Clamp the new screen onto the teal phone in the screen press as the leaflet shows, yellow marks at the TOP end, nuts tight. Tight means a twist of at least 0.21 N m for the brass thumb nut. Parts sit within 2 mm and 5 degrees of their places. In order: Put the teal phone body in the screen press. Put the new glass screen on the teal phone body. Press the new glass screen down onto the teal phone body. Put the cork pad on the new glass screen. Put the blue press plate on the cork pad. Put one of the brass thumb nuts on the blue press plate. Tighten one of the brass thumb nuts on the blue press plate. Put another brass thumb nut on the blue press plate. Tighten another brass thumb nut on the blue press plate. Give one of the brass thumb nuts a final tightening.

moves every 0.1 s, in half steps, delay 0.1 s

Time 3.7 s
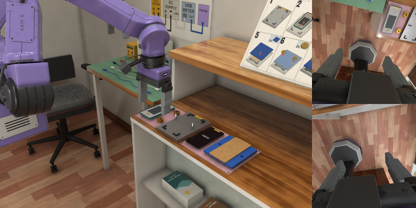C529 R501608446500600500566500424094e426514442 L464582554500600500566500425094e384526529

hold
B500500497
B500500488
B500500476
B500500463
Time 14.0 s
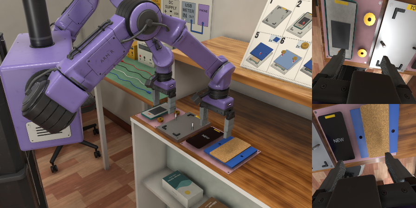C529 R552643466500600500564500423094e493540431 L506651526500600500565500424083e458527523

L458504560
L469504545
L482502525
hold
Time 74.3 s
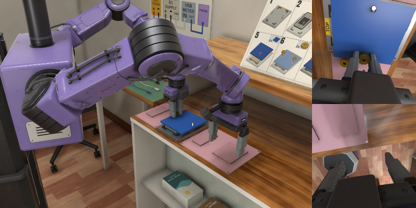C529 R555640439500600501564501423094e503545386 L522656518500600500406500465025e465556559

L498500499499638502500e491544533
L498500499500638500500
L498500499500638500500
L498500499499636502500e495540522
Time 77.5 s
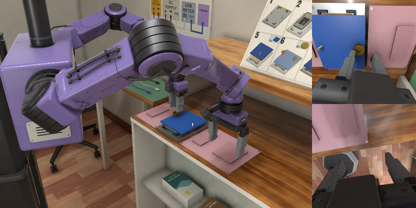C529 R555640439500600501564501423094e503545386 L523651524500600500429500570040e460565569

L503498532500380500500e496474494
L504498530500382500500
L504498530500382500503
L503498532500382500500
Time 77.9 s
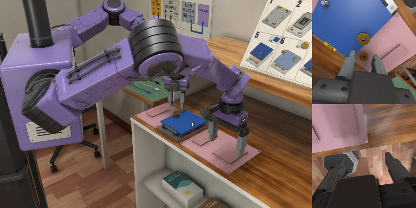C529 R555640439500600501564501423094e503545386 L524651529500600500400500505043e459559568

L504500530499384502500e499474488
L504500526499402502500e500482491
L503500519502426501500e501488494
L501500513502456501500e500490496
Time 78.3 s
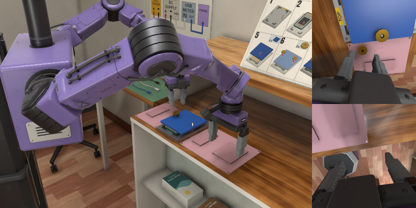C529 R555640439500600501564501423094e503545386 L524651534500600500413500450043e459555567

hold
L499500502
hold
hold
L501526498498500499495
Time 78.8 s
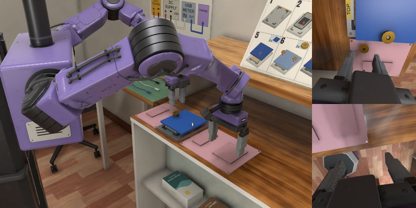C529 R555640439500600501564501423094e503545386 L524651534500600500416500446043e459555566

L499550497
L499562497
L501550498
L500536500
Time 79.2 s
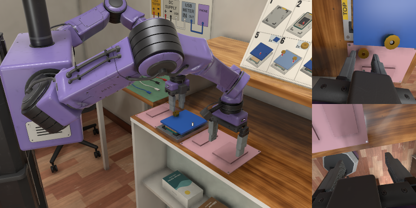C529 R555640439500600501564501423094e503545386 L524660534500600500416499446038e462559565

L499524502
L498516499
L500510500
hold
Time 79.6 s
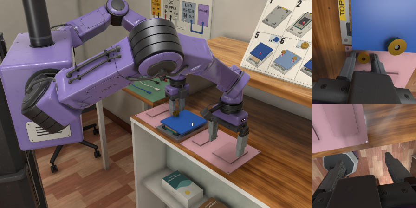C529 R555640439500600501564501423094e503545386 L524663534500600499416500446038e463560565

L500502500501500498462
hold
hold
hold
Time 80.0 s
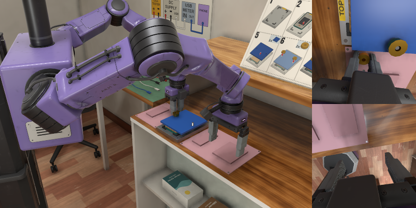C529 R555640439500600501564501423094e503545386 L524664534501600500416500446025e463560565

L500496500
L500484500500492500500
L500470500500478500500e490484502
L500462500500446500500e492472494
L500460500499414502500e494462484
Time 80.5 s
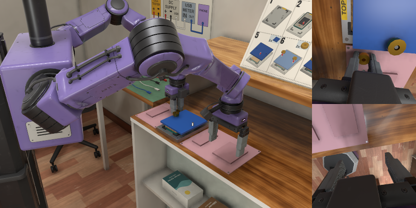C529 R555640439500600501564501423094e503545386 L524661534501600500421500439025e461558565

L500458500499392502500e497450472
L500460500499382502500e497448468
L502462495500380500500e500448461
L504468486500380500500e506452452
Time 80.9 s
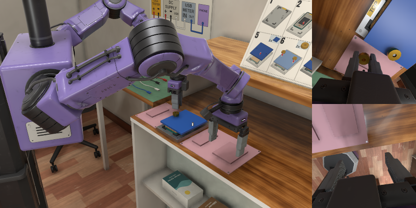C529 R555640439500600501564501423094e503545386 L524654534500600500473500404025e461549560

L515476461500382500500e522460433
L525486435500382500500e534470415
L534494415500382500500e542480398
L538498407500382500500e541488394
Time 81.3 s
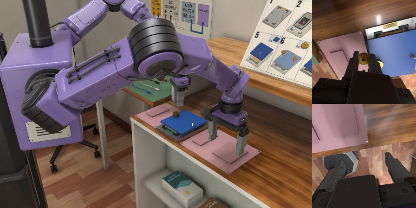C529 R555640439500600500564501423094e503545386 L528650524500600500552500415025e466543546

L538500405500382500500e537496394
L536498406500380500500e531502393
L536500406498382499500e525508395
L533500412499386497500e518512401
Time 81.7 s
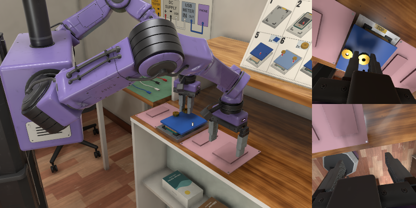C529 R555640439500600500564501423094e503545386 L534650508499600501596501471025e471543526

L525504435499404497500e512512424
L514506465501424498500e507510450
L506506487500456500500e504506477
L501502498500480500500
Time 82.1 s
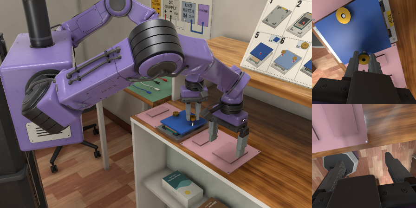C529 R555640438500600501564501423094e503545386 L537651499500600501598500518025e473545516

hold
hold
L500500500500500500500
hold
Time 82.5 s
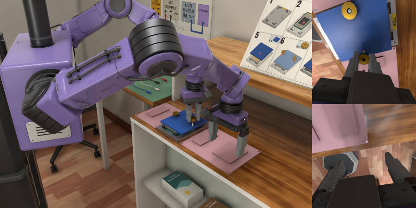C529 R555640439500600501564501423094e503545386 L537651499500600500597500522025e473545515

L499504502
L499508502
L499512502
L500514500
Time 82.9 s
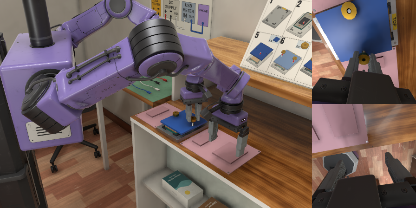C529 R555640439500600501564501423094e503545386 L537652499500600500597500522025e473545516

L500516500
L499518502
hold
L500506500500506500500
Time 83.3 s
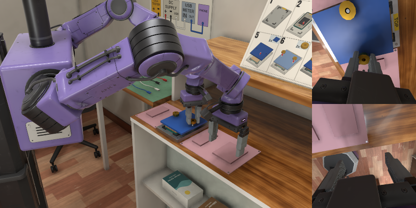C529 R555640439500600501564501423094e503545386 L537655499500600500597500522025e474547515

L500502500500544500500
L500502500500588500500
L500502500500622500500
L500502500500632500500e505514553
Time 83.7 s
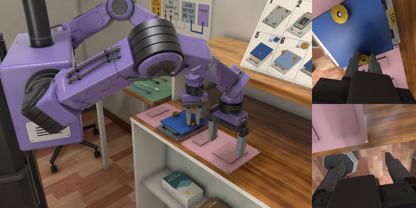C529 R555640439500600501564501423094e503545386 L537655499500600500600500491025e475548519

L498502499500634500500
L498502499500634500500
L498502499500636500500
L498502499500636500500e505528553
